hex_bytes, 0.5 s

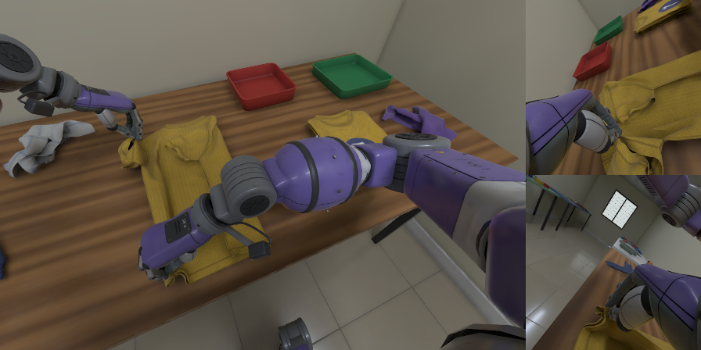R -166 393 83, -30 94 -13, -87 -33 -36, 0, tips 15 49 120, 22 56 126, 5 56 126, -13 50 121. L -325 348 378, -6 100 -3, -67 -6 -74, 0, tips 18 -53 119, 23 -57 126, 5 -48 123, -12 -48 122. Base. Head -23 53. Camera 437, 0 80 60, 100 0 0

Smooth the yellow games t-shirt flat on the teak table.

81274079B5BA8077FDFFF8008008008007EF7FE8008008007FD7F37FE9575217F778C7E18DEFFF800800800800800800800800800800800800800800800800800
